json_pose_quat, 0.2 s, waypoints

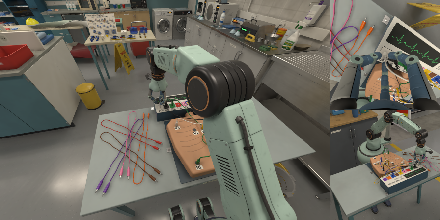R 571 108 127, 0 0 -100, 0 -100 0, 20, tips 0 -18 147, 15 9 146, -16 9 147. Base. Head -13 46. Camera 56 192 587, 68 -16 -72, -22 -97 0
{"arm": {"position": [0.571, 0.108, 0.127], "rotation": [0.001, 1.000, 0.000, -0.001], "gripper": 0.020, "thumb": [0.000, -0.018, 0.147], "index": [0.015, 0.009, 0.146], "middle": [-0.016, 0.009, 0.147]}, "base": [0.000, 0.000, 0.000], "head": [-0.225, 0.799]}

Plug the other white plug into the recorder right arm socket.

{"arm": {"rotation": [-0.002, 1.000, 0.000, -0.004], "gripper": 0.006, "thumb": [0.000, -0.010, 0.147], "index": [0.009, 0.005, 0.146], "middle": [-0.011, 0.007, 0.147]}, "head": [-0.223, 0.799]}
